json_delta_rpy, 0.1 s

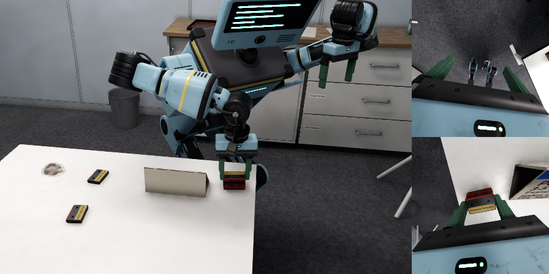R 528 -289 42, 0 1 -100, -51 -86 -1, 61. L 503 110 243, 0 0 -100, 0 -100 0, 110. Camera 1267 -873 652, -74 49 -46, 54 84 2

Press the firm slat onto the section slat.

{"right": {"position": {"x": 0.8, "y": -0.5, "z": -1.0}, "grip": 0.42}}
